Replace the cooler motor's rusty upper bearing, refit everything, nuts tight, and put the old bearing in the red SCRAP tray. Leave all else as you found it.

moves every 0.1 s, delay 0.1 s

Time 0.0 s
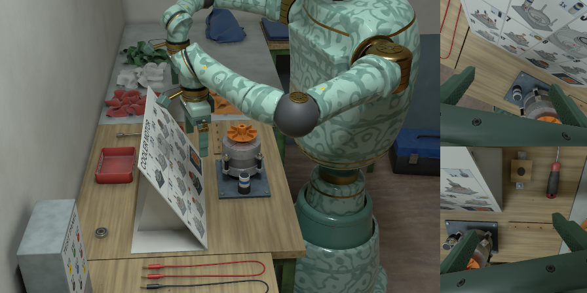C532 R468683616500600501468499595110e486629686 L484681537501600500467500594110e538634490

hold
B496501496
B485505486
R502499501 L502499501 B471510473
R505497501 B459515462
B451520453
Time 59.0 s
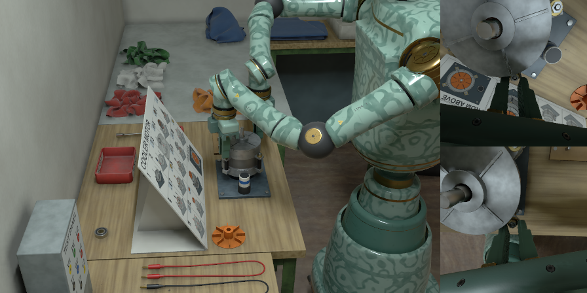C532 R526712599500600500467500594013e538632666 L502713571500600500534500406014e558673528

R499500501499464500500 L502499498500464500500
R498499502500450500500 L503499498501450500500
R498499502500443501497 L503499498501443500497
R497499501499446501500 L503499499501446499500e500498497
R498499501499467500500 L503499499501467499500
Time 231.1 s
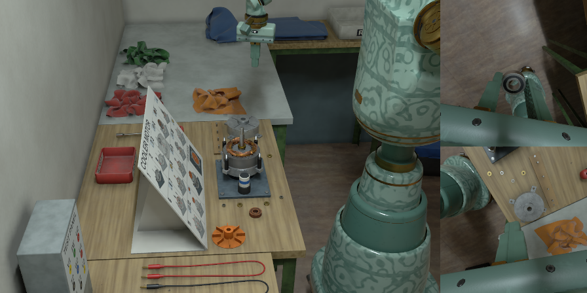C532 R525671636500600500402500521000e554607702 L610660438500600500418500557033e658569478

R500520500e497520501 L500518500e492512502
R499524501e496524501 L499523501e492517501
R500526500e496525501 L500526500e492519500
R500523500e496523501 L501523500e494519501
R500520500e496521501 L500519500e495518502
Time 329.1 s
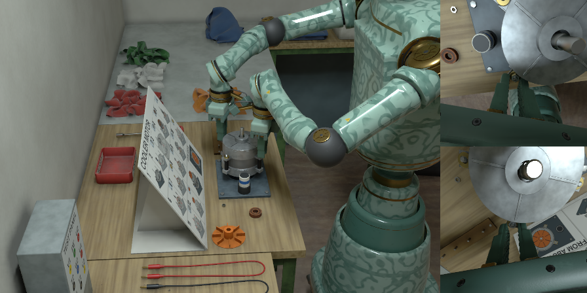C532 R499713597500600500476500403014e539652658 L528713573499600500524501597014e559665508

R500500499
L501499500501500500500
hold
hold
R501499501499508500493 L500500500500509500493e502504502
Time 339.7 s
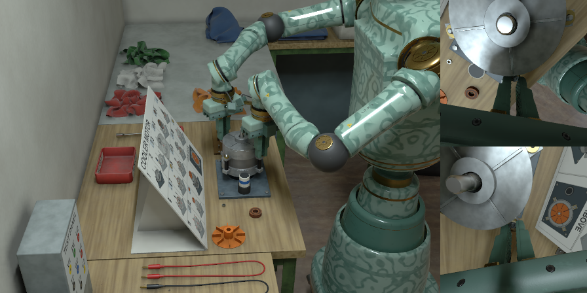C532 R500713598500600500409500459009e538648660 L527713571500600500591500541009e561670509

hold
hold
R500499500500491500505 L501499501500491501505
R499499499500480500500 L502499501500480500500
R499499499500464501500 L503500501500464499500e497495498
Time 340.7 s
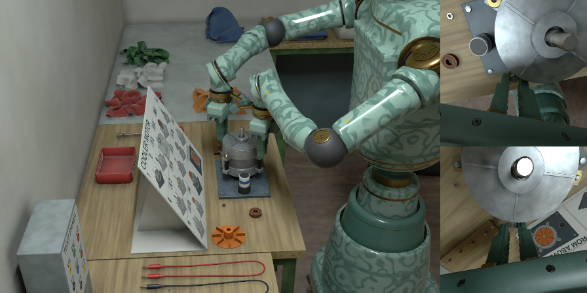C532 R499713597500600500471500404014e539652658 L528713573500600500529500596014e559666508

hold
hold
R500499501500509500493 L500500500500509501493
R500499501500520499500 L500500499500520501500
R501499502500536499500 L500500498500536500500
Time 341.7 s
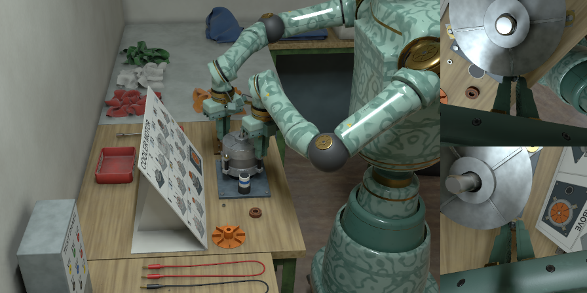C532 R500713599499600500409500459009e538649660 L527713572500600500591500541009e561670509

R500499500500502500500
hold
R500499499500498500505 L501500500500498500505
R500499499500491500500 L501500501500491500500
R499500500500481500500 L501499501500481500500
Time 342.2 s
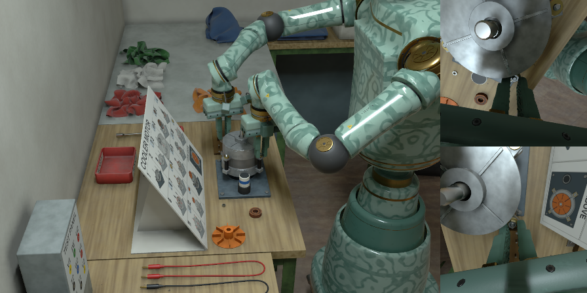C532 R500713598500600500405500468014e538648660 L527714572500600500595500532014e561671509

R499500500499465501500 L502499501501465500500
R499500498499449501500 L503499501501450500500e498493497
R498499498500443501500 L503500502500443499500
R499499498500446501500 L502500503501446499500
R500500498500466500500 L501499502501466500500
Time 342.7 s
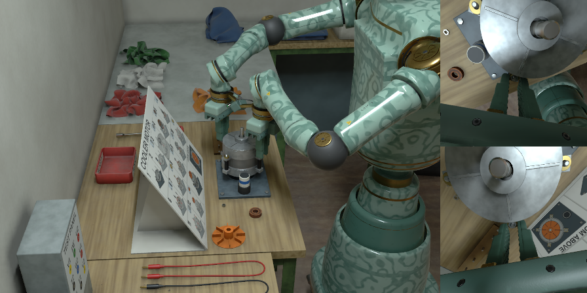C532 R499713598500600500452500413014e539651659 L528714572500600500549500587014e560667508

R500500499 L501499500500488500500
hold
hold
R501499501500508500493 L500499500500509500493
R501499501500519500500 L500499499500520500500e502506501
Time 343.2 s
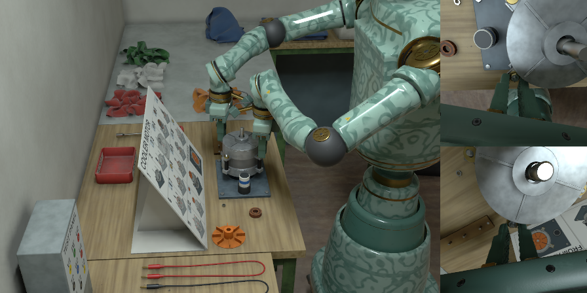C532 R499713597500600500480500402014e539653658 L528713573500600500520500598014e559665508

R502500501500536500500 L499500498500536500500
R503500502500551500500 L498499498500551501500
R503500502500557499500e498489504 L498499498500557501497e505511504
R504500501500554499497 L498499499499554501500
R503500501500534500500 L499499500499534501500
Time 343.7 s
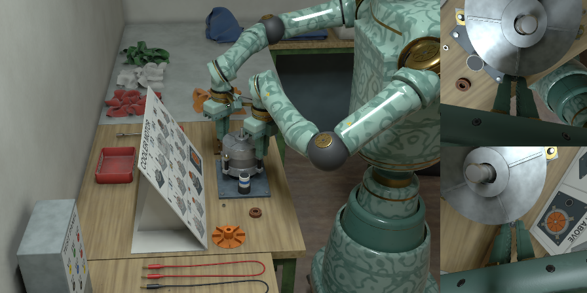C532 R500713598500600500419500442009e538650660 L528714572500600500581500558009e561669508

R501500500500511500500
hold
L500499501501500500500
hold
R501500499500500500500 L500499501500500500500
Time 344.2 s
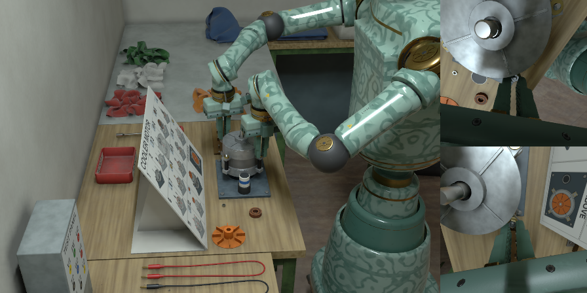C532 R500713599500600500405499468009e538648660 L527714571500600500595500531009e561670509

hold
hold
R500500499500491500505 L501499501500491500505
R500499499500480500500 L502499501501480500500
R499499499500464500500 L502500501501464500500e499497498
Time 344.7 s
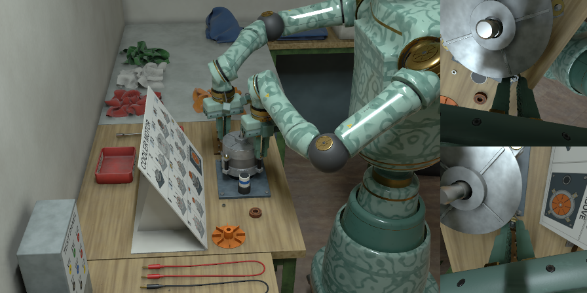C532 R500713599500600500407500463014e538648660 L527713572500600500593500536014e561670509

R498500499500449501500 L502500502500449500500
R498500498499443501500 L503500503500443500500
R498499498499446500500 L502499502501446500500e496491498
R499499498500467500500 L501499501501467499500
R501500499500489501500 L501499500500488499500
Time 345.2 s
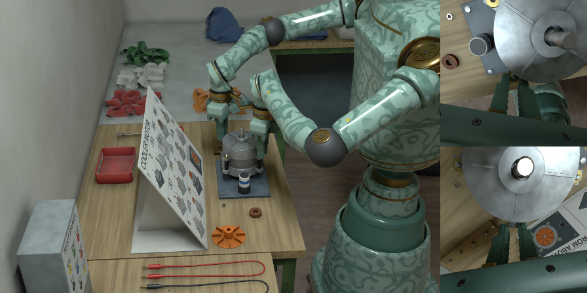C532 R499713598500600500470500405014e539652658 L528714573499600500530500595014e559666508

R501500500500498501500 L501500500500498500500
hold
hold
R500499500500509500493 L500499499500509500493
R501499500500520500500 L500499499500520500500
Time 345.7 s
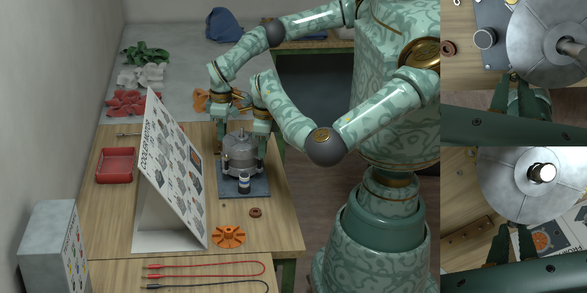C532 R499713597500600500480500402014e539653658 L528714573500600500520500598014e559665508

R502499502500536499500 L499499498500536500500e504508501
R503499502500551499500 L499499498500550501500
R503499502501557499497 L498499498500557501497
R503499501500554499500 L498499499499554501500e504510505
R502499500500534500500 L499499500499534501500
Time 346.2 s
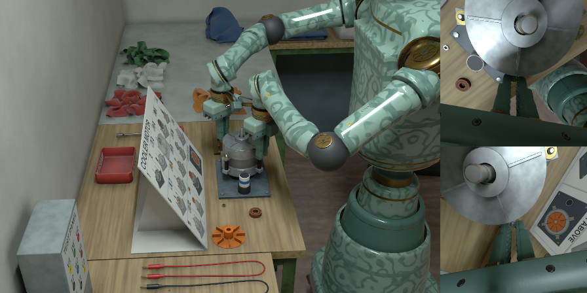C532 R500713598500600500419500442009e539650660 L528714572500600500581500558009e561669508

L500499500500512500500
hold
hold
R500499499500491500505 L501499501500491500505
R500499498500480500500 L501499502500480500500
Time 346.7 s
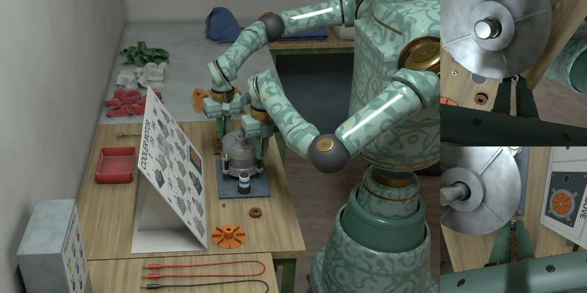C532 R500713599500600500405500469009e538649660 L527714571500600500595500531009e562671509

R499499497499464500500 L502499502501464500500
R498500499499449501500e501504498 L502499502501450500500e497492497
R499500498499442501500 L502500502500443499500
R499499498500446501500 L502500502500446499500
R499500499500467501500 L502500501500466500500e498496498
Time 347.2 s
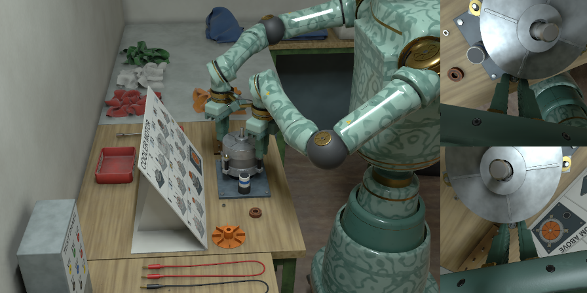C532 R500713597500600500452500412014e539651659 L528713573500600500548500587014e560666508

R500500499500489500500 L501499500501488500500
R501499500500498500500
hold
hold
R500500500500501500486 L500499500500500500486
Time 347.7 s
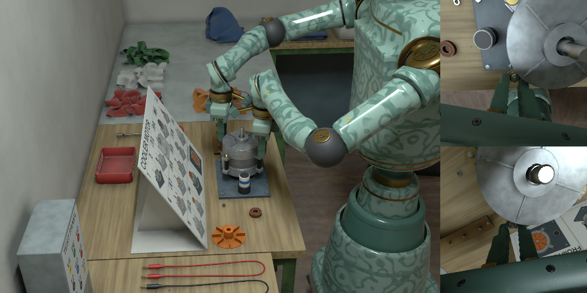C532 R499713597500600500480500402014e539652658 L528713573500600500520499598014e559665508

hold
R501500500500500500500
hold
R501500500500502500500 L500499500499503501500
R501500501500513500500 L500499499499514501500
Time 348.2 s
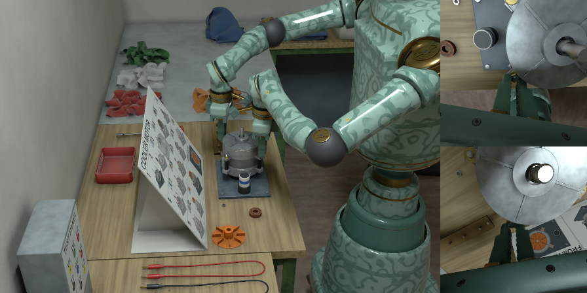C532 R499713597500600500480500402009e539652658 L528713573500600500520499598009e559665508

R501500501500525500500 L500499499500525500500
R502500501500533500500 L499499499500532500500
R502500501500533499500 L499499499500534501500e503508502
R501500501500521499500 L500499500500522501500
R501500500 L500499500
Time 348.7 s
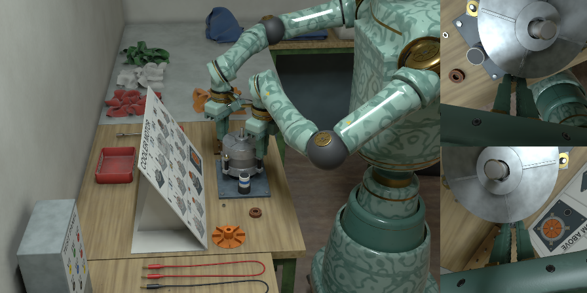C532 R500713598500600500436500423009e539651659 L528714572500600500564500577009e560667508

L500499500500502500500
hold
hold
R501500500500513500500 L500499500500506500500
R502500500500527500500 L500499500500511500500
R502500500500534500500 L500499500500514501500
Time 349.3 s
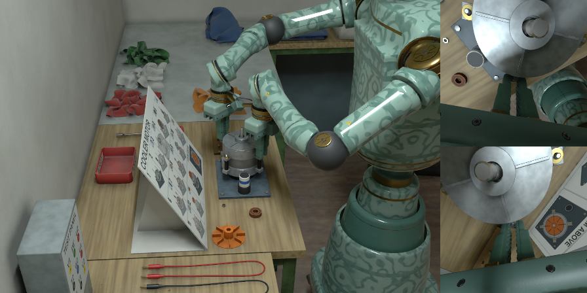C532 R500713598500600500428500431009e539650659 L528714572500600500568500573009e560668508

R502500500500534500500 L500499500500515501500
R502500500500522500500 L500499500500510500500
hold
hold
hold
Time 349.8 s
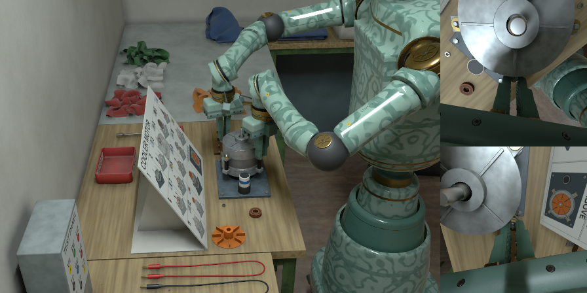C532 R500713598499600500405500468009e538649660 L528713572500600500580500560010e561669509

R501500499500500499510
R501500499500500500505
hold
hold
R500499501500496500500
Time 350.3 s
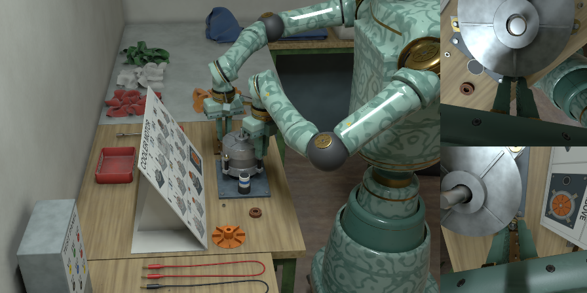C532 R501713598500600500405500468014e538649660 L528713572500600500580500560010e560669509

R499499500500488500500
R499500499500473500500
R499500499499455500500
R498499499499445500500e501504497
R498499498500443501500
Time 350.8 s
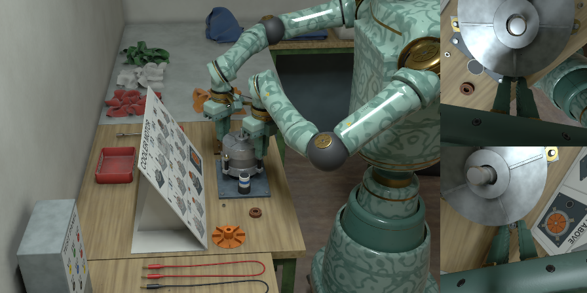C532 R500713598501600500434500425014e539651659 L528713572500600500580500560010e560669509

R499499497500455501500
R500500499500479501500
hold
R501499500500500500500
hold
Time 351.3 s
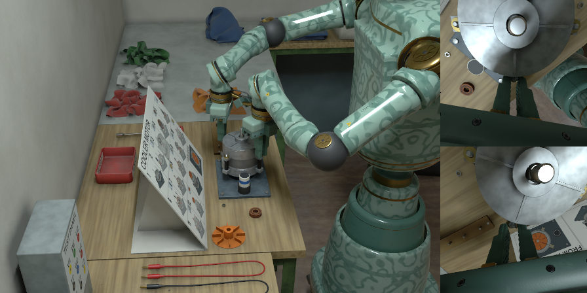C532 R499713597500600500480500402014e539652658 L528713572500600500580500560010e561669509

hold
R501500500500500500486
hold
hold
hold
R500500500499505500500
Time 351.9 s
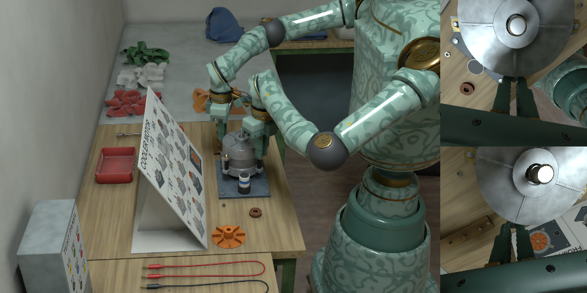C532 R499713597500600500480500402009e539652658 L528713572500600500580500560010e561669509

R501500501499513500500
R501500501500520500500
R501500501500524500500
R501500501500520500500
hold
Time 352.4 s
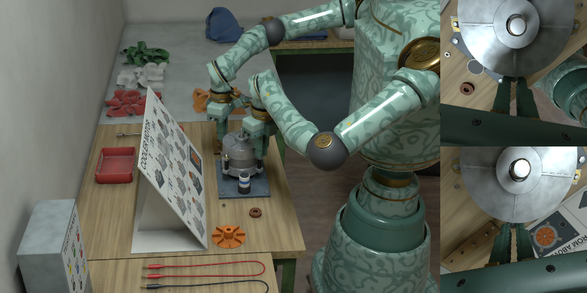C532 R500713598500600500455500411009e539652659 L528713572500600500580500560010e561669509

hold
hold
R501500500500506500500
R501500500500512500500
R501500500500514500500
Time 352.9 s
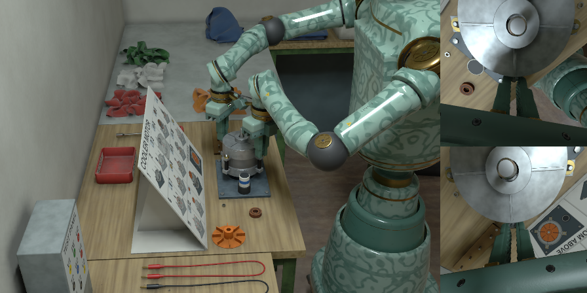C532 R500713598500600500446500416009e539651659 L528713572500600500580500560010e561669509

R501500501500514500500
R500500500500510500500
hold
R500500500
hold
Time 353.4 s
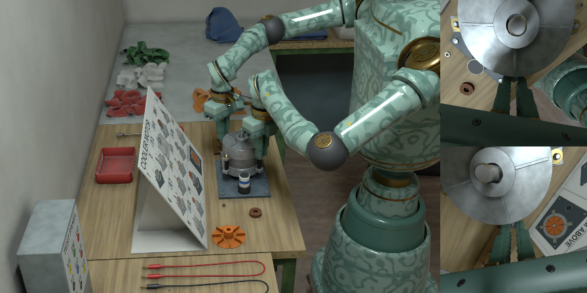C532 R500713598500600500431500427010e539651659 L528713572500600500580500560010e561669509

R500500500500501500500
R500500500500505500500
R500500501500511500500
R501500501500514500500
R501500500500514500500
R501500500500509500500
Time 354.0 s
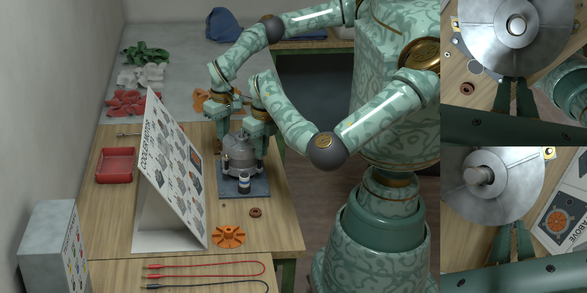C532 R500713598500600500422500437010e539650660 L528713572500600500580500560010e561669509

hold
hold
R501500500500508500500
R501500500500515500500
R501500501500518500500
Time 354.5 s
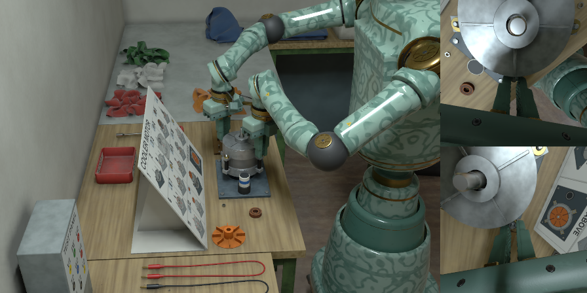C532 R500713598500600500415500447010e538650660 L528713572500600500580500560010e561669509

R501500501500518500500
R501499500500511500500
hold
hold
R500499500500500500510
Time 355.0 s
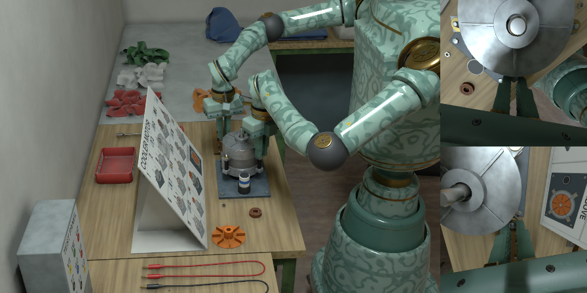C532 R500713598500600500405500468010e538649660 L528713572500600500580500560010e561669509

R500499500500500500504
hold
R501500500
R501500500500499500500
R500500500500492500500
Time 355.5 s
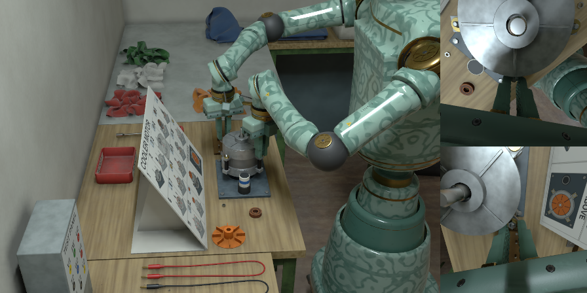C532 R500713598500600500405500468014e538649660 L528713572500600500580500560010e561669509

R499499500500481500500
R499499499500464500500
R499500498500449501500e501504497
R499500498499443501500
R499499498499446501500
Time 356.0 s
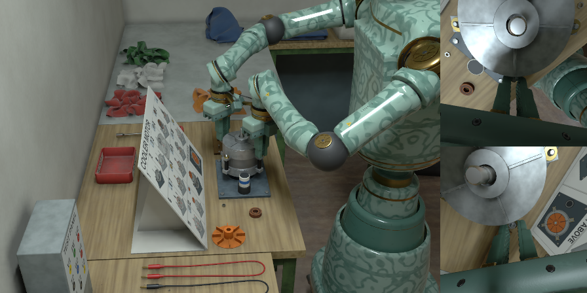C532 R500713598500600500434500425014e539651659 L528713572500600500580500560010e561669509

R500499499500467501500
R500500499500489500500
hold
hold
R501499500500500500486
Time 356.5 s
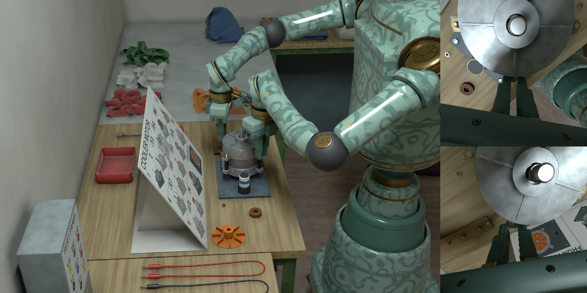C532 R499713597500600500480500402014e539653658 L528713572500600500580500560010e561669509

hold
hold
hold
R501499500500501500500
R501499500500505500500
R501499501500510500500
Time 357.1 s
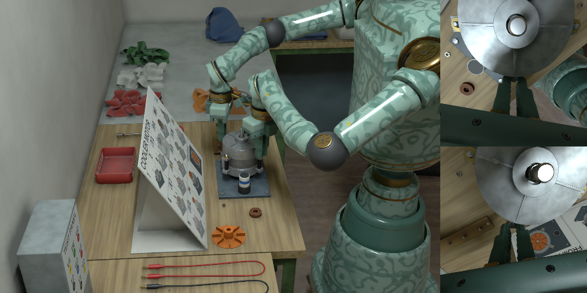C532 R499713597500600500479500402010e539653658 L528713572500600500580500560010e561669509

R501499501500514500500
R501499501500514500500
R501499500500508500500
hold
hold
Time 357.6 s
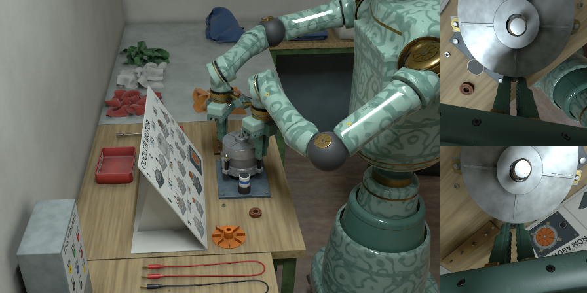C532 R500713597500600500460500408009e539652659 L528713572500600500580500560010e561669509

R501499500500505500500
R501499501500511500500
R501499501500513500500
R501499501500514500500
R500499501500510500500
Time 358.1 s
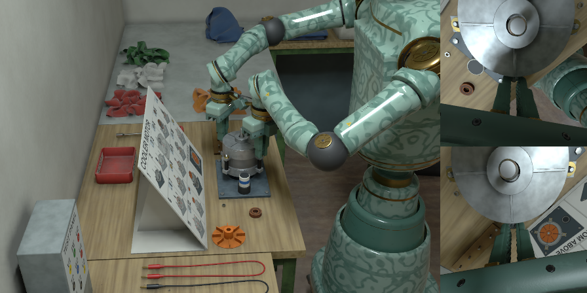C532 R500713598500600500447500415009e539651659 L528713572500600500580500560010e561669509

hold
hold
R500499500500501500510 L501499500500500500510
R500499500500501500507 L501499500500500500506
hold
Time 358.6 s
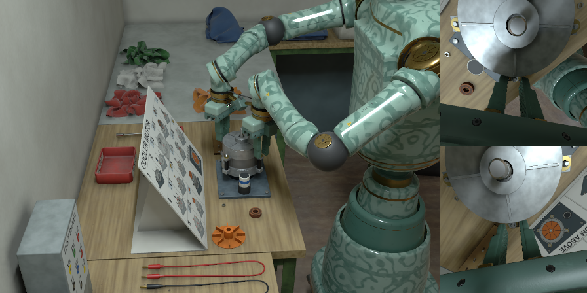C532 R500713598500600500442500419019e539651659 L528713572500600500580500560020e561669509

hold
R501498500 L500499500
R501492500 L500493500
R502485501500501500500 L500486499500501500500
R507481505500507500500 L496481495500505500500
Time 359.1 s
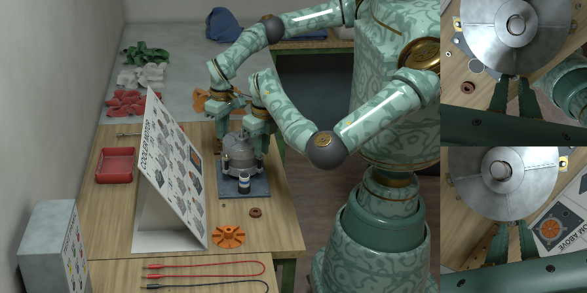C532 R500711598500600500441500419016e539650659 L528711572500600500580500560016e560668508

R512481509500515500500 L491480489500510500500e497490495
R520487513500523500500 L482486481499517500500e502497494
R525495517501529500500 L474495474499523500500
R527499518501531499500 L471499470500526500500
R527501518500532499500 L471501469500527501500
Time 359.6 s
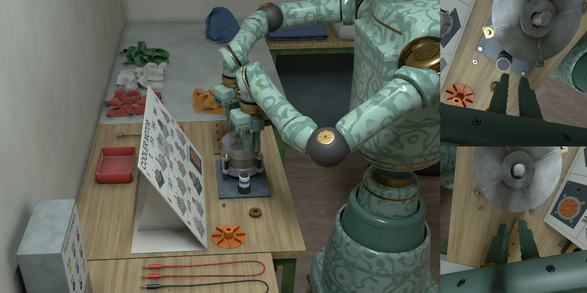C532 R509704604499600500415499448016e538644670 L518705562501600500595499533016e560664506

R527504518500532499500 L471506470499526501500
R527508519500532499500 L473513472499525501500
R526518518500530499500 L477522477500521501500e507519509
R523528515500527499500 L482531482500516501500e508522512
R517535511500520499500 L488535488499510502500
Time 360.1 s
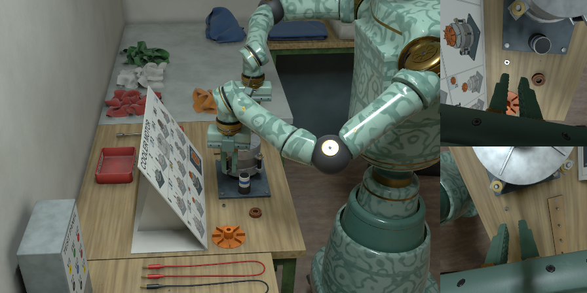C532 R523711614499600500400499504016e541642683 L504712547501600501599499488016e562670507

R511538507500512499500 L493535493499506502500
R506534503500505499500 L497531497
R502526501500502500500 L499524500
R501518500 L500516500
R500511500 L501510500
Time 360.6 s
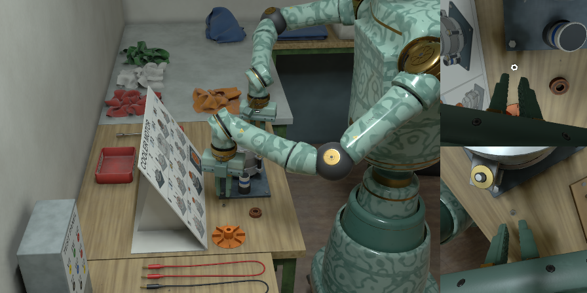C532 R527728617500600500402500521016e544652685 L501729544500600500598500480016e565678512

R500505500 L501505501
hold
L500500500500501500500
hold
hold
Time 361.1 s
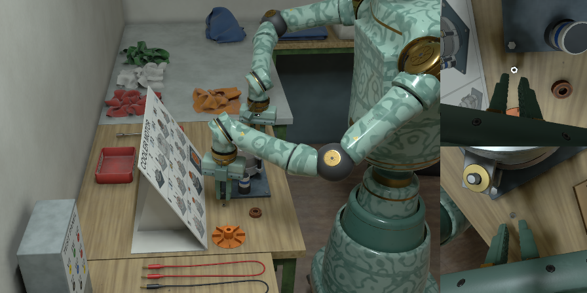C532 R527730617500600500402500520016e544654684 L501731544500600500598500479016e566679512

R500506500500500500508 L500505500500499500508
R500512500 L500512499
R501515500 L500515500
R501514500 L500514500
R501511500 L501511500
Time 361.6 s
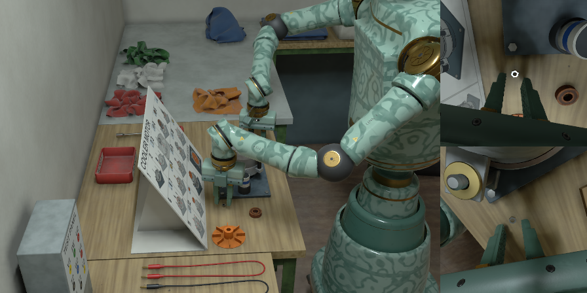C532 R527736617500600500402500520024e545657683 L501736544500600500598500480024e566680514

R501506499 L501506500
R500502500 L500502500
hold
R500500500
hold
R501499500500500500483 L500499500500500500483
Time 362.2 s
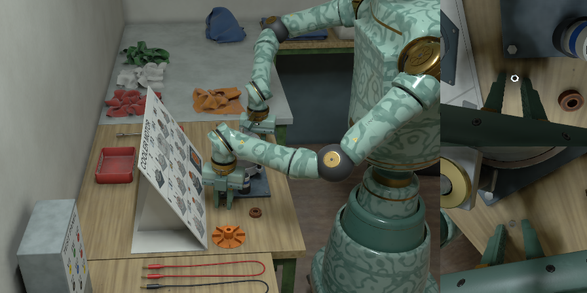C532 R527738617500600500402500520024e545659683 L501739544500600500598500480024e567681514

hold
hold
R500500500
hold
R500500500500500500497 L501500500
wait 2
R501495500 L500494499
